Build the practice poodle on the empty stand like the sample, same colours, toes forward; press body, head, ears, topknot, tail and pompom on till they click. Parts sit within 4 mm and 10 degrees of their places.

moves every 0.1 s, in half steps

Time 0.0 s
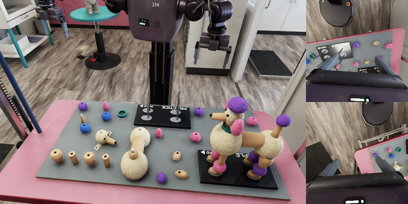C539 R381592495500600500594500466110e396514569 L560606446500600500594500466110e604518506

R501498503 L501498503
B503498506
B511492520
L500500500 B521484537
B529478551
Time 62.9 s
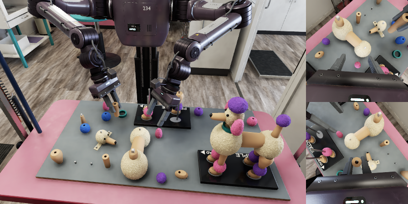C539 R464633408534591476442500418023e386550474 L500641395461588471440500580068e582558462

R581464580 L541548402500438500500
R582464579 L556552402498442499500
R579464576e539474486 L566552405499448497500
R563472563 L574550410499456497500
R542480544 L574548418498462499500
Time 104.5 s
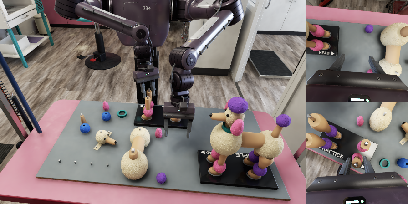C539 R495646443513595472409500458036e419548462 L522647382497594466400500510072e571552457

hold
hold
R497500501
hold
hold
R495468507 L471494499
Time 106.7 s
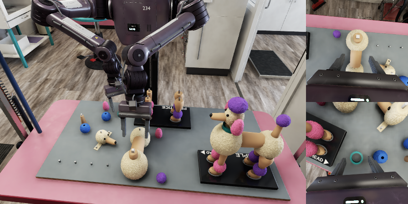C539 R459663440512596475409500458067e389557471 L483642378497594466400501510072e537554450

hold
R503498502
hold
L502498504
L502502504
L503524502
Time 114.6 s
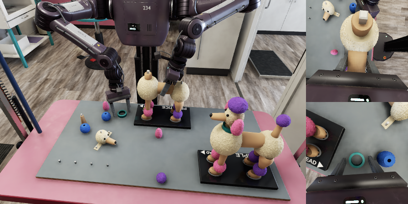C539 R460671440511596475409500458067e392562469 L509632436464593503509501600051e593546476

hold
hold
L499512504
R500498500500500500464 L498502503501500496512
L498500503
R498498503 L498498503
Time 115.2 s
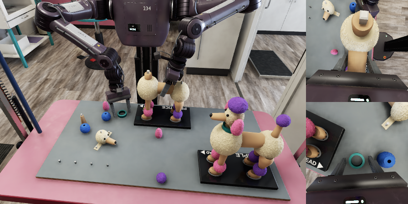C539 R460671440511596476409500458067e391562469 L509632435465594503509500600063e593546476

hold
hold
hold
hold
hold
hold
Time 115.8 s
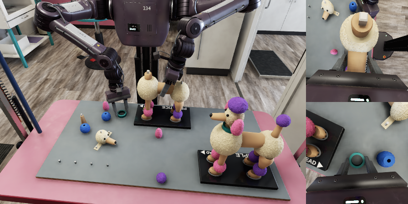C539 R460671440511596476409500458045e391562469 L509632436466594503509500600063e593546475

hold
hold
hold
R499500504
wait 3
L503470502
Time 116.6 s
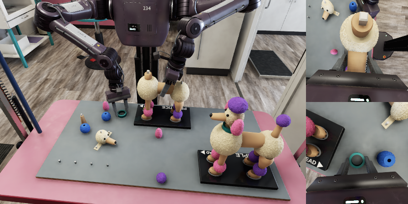C539 R460671440511596475409500458045e391562469 L509632436466594503509500600063e593546475

R498494503 L508436503
R498472503 L510416502
R502442501 L508406498500500500488
R504414501500496500500e493448514 L494398488e481456506
R509394501500492500500e494436520 L472398473499500497500e456444489
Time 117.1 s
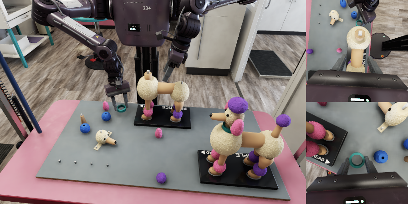C539 R460659440512596475410500457045e389555471 L511609434465594503509500600063e593538481

R514386500500488500500e497436522 L441424452e425448460
R521384498500482500500 L422464434501500496500
R525384495500478500500 L445518421
R532386496502474501500 L483562420
R544386496502468501500 L511594435498500499500
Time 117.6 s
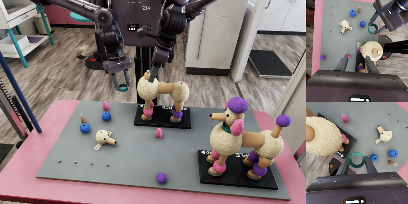C539 R466627439516596478419500441045e389538478 L497605416468595504509499600051e574532468

R554390496500462500500e527448514 L525614454
R564404496500454500500 L526622469
R568422496500448500500 L521624480
R557450495500456500500 L516626487
R538470495500468500500 L512622489
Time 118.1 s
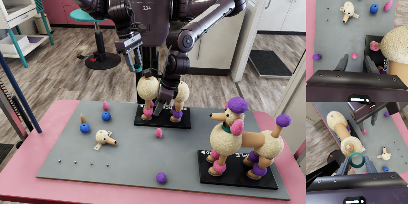C539 R483604437523596487451500413045e399527479 L503638406469595503510500600051e572546459

R518486498498482499500 L507596493
L507566497
L503532499
L501508503498500499500
hold
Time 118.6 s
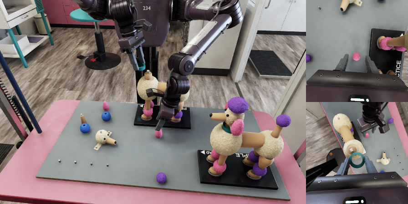C539 R485602437524596488458499409045e401526479 L504654405469595503509500600051e570554456

hold
hold
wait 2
L499498502
hold
R501498503
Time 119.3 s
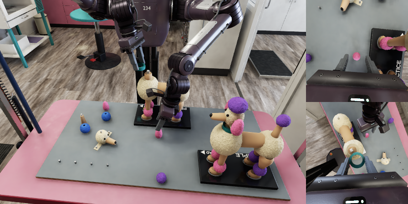C539 R485602437524596488458499409045e401526479 L504654404469595503509500600051e570554456

hold
hold
R517500504 L498498503
R533502506
R535506505
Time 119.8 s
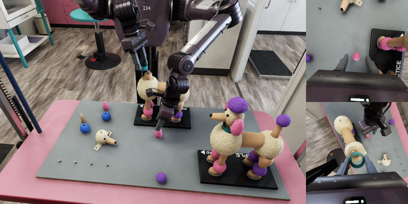C539 R489602437524596488458500409045e404526477 L504654405469595503509500600051e570554456

R529506503
R517506504
R507508505
R499512504
R498516503
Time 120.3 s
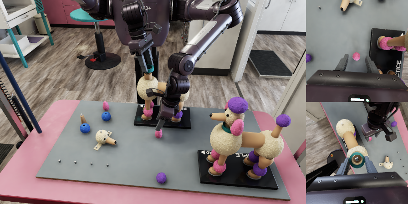C539 R494605437524596488458499409045e408527475 L504654405469595503509500600051e570554456

R499524502
R499530502
R498526503
R498520503
R498518503
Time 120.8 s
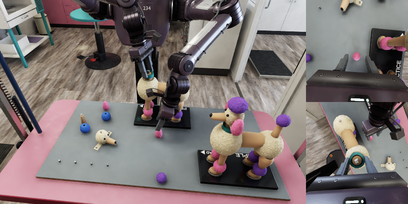C539 R494612437524596488458500409045e408530473 L504654404469595503509500600051e570554456

R498516503500500500513
R498510503
hold
hold
hold
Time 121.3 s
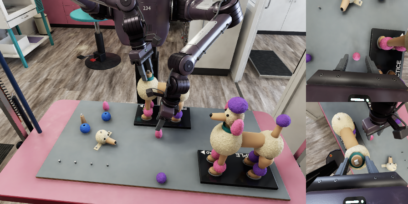C539 R494615437524596488458500409056e408531472 L504654405469595503509500600051e570554456

hold
hold
hold
R492472504
R481448504500500500518e490474522
R454450483502500504500
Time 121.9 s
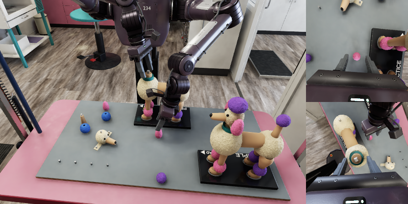C539 R492609437524596488457500409058e407528475 L504654404469595503509500600051e570554456

R430470457506500509500
R420506440506500512500
R421540435505500513500
R429564441505500511500
R434576447503500509500
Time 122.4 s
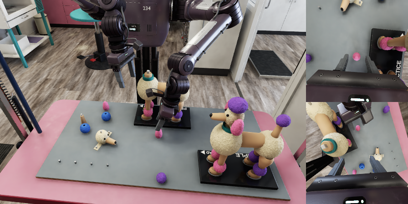C539 R472614422515599494458501409076e405529475 L504654404469595503509500600051e570555456

R437582451503500509500
R438582452503500509500
R438582452503502509500
R439582451503500509500
R441580452503500509500e527560468
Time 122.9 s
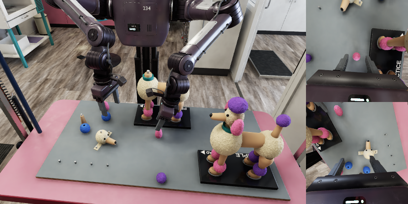C539 R455637407506600498458501409076e409541467 L504654405469595503509500600051e570554456

R444576454502500508500e524572468
R453562465500500507500e523566474
R467542477501500506500e519550484
R482518490e514530490
hold
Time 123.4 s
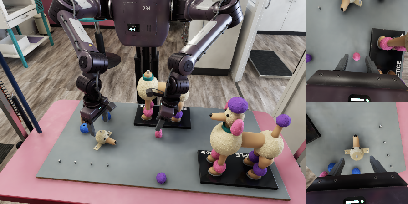C539 R444652398500600500458500409076e413554462 L504654404469595503509500600051e570554457

L501498503
hold
R501504503
R501528503
R499550504
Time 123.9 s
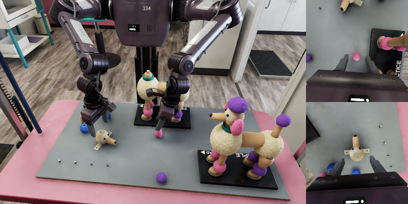C539 R444655398500600500458500409076e413556461 L504654405469595503509500600051e570554457

R499560504
R499558502e511552491
R501542503e512546494
R499522504
R499508504
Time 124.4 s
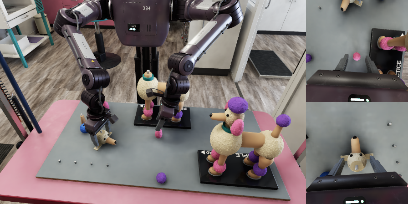C539 R444668398500600500458500409076e414566460 L504654404469595503509500600051e570554456

hold
hold
R498498503500500500464
hold
hold
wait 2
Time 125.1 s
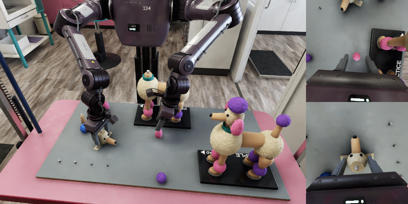C539 R444668398500600500458500409056e414566460 L504654404469595503509500600051e570554456

hold
hold
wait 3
R501468503 L520484502
R502438504500506500500 L545468502e529494515
R515422513500524500500 L568454503
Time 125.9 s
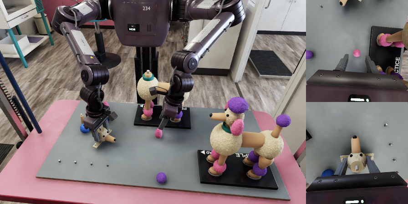C539 R444662398500600500456500410053e413562461 L509651404469595503509500600051e574553459

R528422522500542500500 L584446502
R538430526500554500500 L589440501500498500500e543484532
R541440526500562500500e513478502 L589448501e540494530
R541444526500564500500e522466503 L580484500e528504519
R541444526500564500500e524460504 L566520500
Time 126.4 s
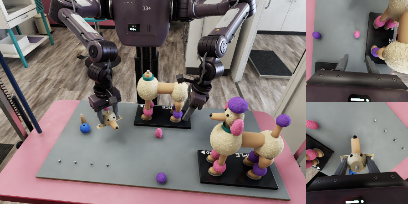C539 R455643404500600500417499444053e412552462 L533639404469595502508501600051e587550468

R541446526501562498500e525460505 L540542501
R541446526501564498500e530460506 L520544502
R538446526500564500500e528460509 L505526503
R539444527500564500500e531458512
R541444528500564500500e534462511 L498498503
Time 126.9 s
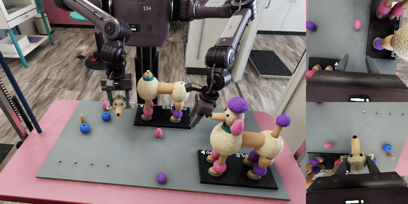C539 R467628410500600500400500502053e418540465 L539647404469595503509500600051e589553468

R541444528500564500500e534464514
R541444526501564498500e535462517
R541444526501562498500e536464518
R541446526500562500500e538464519
R539446527500564500500e538468519
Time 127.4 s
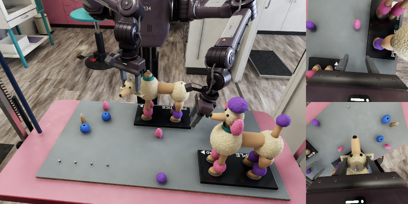C539 R479613417500600500419500559053e426528471 L539647404469595502508500600051e589553468

R539444527500564500500e538470522
R539446527500564500500e542470524
R541454526501564498500e541476521
R541464526501564498500e537486516
R539480525500562500500e534492511
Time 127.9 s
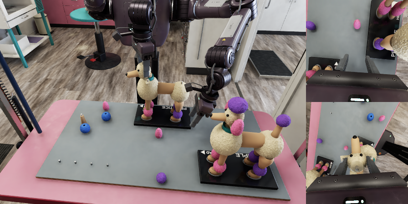C539 R491600423500600500469500595053e435520477 L539647404469595502508500600051e588554468

R537492523500560500500e529502503
R530498521500550500500e523506499
R520500516500536500500e519502501
R508500510500518500500e513502502
R501500506e507504500
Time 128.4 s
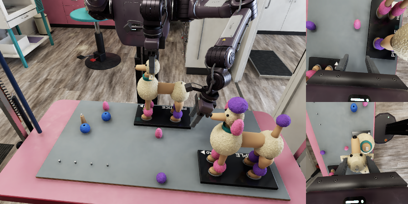C539 R499599428500600500508500600053e440520478 L539647404469595502508500600051e588553468

Re506504499
hold
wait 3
R495498504
hold
hold
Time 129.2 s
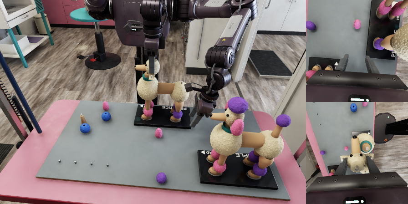C539 R498599428500600500508500600053e440520478 L539647404469595502508500600051e588553468

hold
R493500514
R486502527500502500500
R482502534
R483502535
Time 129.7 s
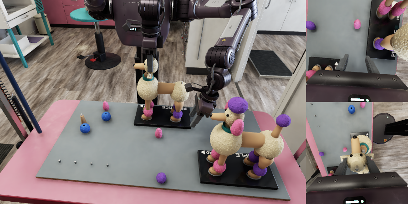C539 R496599432500600500509500600053e435519478 L539647404469595502508500600051e588553468

R486504531
R486504527
R490504518
R495506511
R497512505
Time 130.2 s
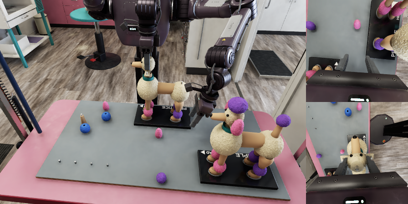C539 R494601437500600500509500600053e430519478 L539647404469595502508500600051e588553468

R498516503
R498516503
R498516503
R499522504
R499528504
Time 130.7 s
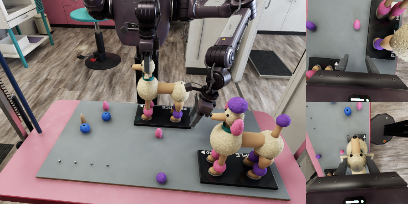C539 R494604437500600500509500600053e429520477 L539647404469595502508500600051e588553468

R502530504
R502536504
R502536504
hold
hold
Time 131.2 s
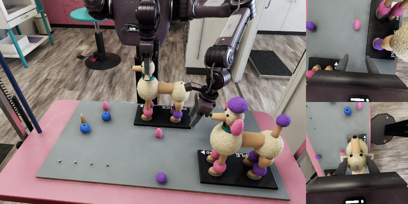C539 R494605437500600500509500600054e430521476 L539647404469595502508500600051e588554468

hold
R499514504
R498502503501500498512e498498503
R498498503
hold
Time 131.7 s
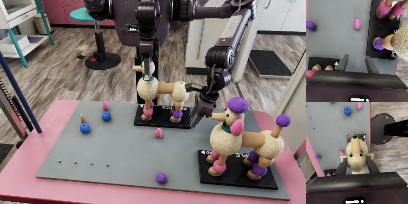C539 R494605437500600500509500600053e429521477 L539647404469595502508500600051e588554468

hold
hold
hold
hold
hold
R497468505 L473478503
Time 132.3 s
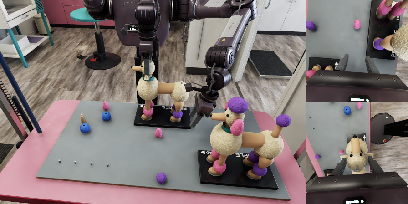C539 R494605437501600500509500600065e429520477 L539647404469595503508500600051e588553468

R487438505501496503485e508466530 L446456504
R444440517500486510500e492454543 L422442504
R400462528500476514500e465460547 L408444507
R382500530500470517500 L399472505
R383536528499470519500 L400508504500502500500
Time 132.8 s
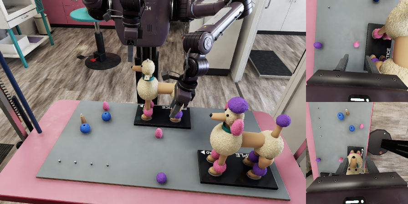C539 R472596443489599499490500599050e421511488 L515636405469595502509500600051e580549464

R399570523499474516500 L424552501
R419592519498478513500 L450582502
R431604518498480513500e474524477 L472576502
R441608518498484510500e486528471 L486554503
R446610518496486509500e491536464 L495528504
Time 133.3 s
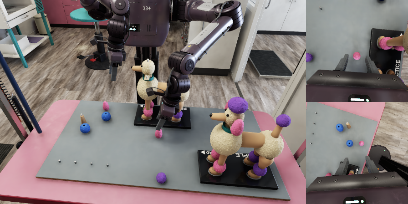C539 R451624447478597494471499596050e410516484 L505653404469595503509500600051e572557457

R444610517496486509500e497544459
R444610515497486508500e493556454
R448606512495486507500e481572450
R459586510497488505500e472578456
R470560508498492503500e473568469
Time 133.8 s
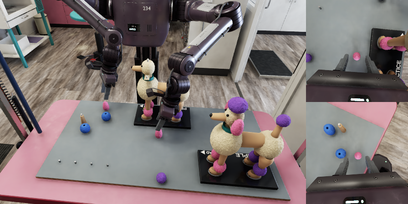C539 R438651450473596488459499591050e406532472 L504654404469595503509500600051e572558457

R484530506498496503500e484540484
Re495516494
hold
hold
hold
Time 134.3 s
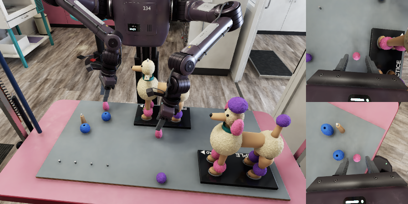C539 R437654451472595487458500591050e403538470 L504654405469595503509500600051e572558457

hold
hold
R502500501
hold
hold
